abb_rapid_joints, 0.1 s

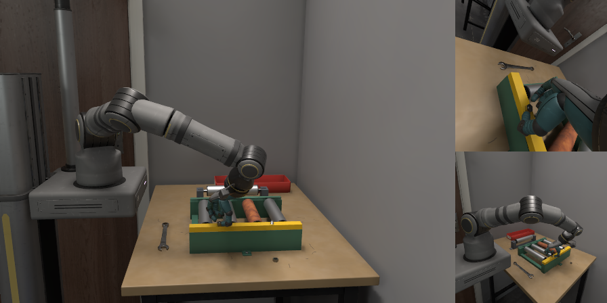R joints 65 69 54 74 151 -90 44, 407 -187 75, 0 0 -100, -56 83 0, 14, tips 14 20 91, 14 58 92, 5 37 62. Torso joints 580. Base. Camera 342 -1092 465, 9 97 -21, 100 -9 1
MoveAbsJ [64.8,68.6,54.3,74.3,151.3,-90.3,44.5], vmax, fine, tool0;
g_MoveTo 14.4;
Set_thumb [14.2,20.4,90.8];
Set_index [14.1,58.2,91.5];
Set_middle [4.8,36.8,62.4];
Set_torso [579.6];
Set_base [0.0,0.0,0.0];

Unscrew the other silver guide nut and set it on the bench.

MoveAbsJ [65.2,69.1,55.6,74.3,150.3,-90.8,45.2], vmax, fine, tool0;
g_MoveTo 7.2;
Set_thumb [14.2,25.4,90.8];
Set_index [14.1,53.2,91.5];
Set_middle [4.7,36.9,62.6];
Set_torso [578.7];
